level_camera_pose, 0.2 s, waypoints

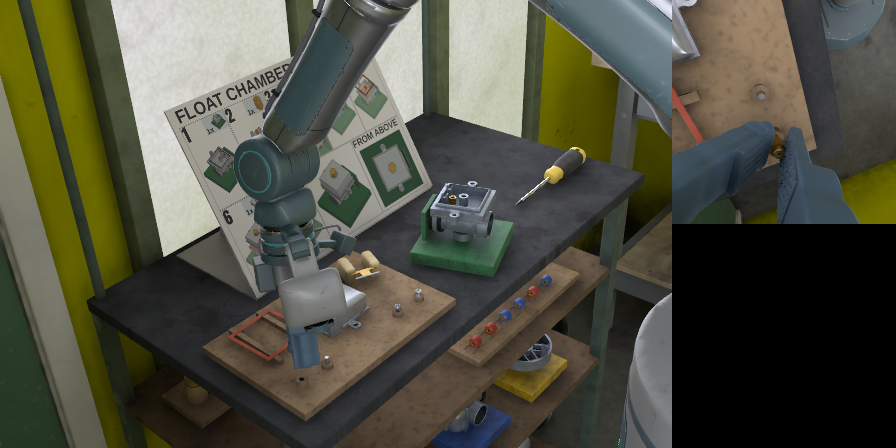R -84 688 818, 6 97 -22, 23 -22 -95, 10. Base. Camera 745, -3 52 85, 100 7 0
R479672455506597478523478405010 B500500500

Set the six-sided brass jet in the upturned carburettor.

R486666463502598479503479402007
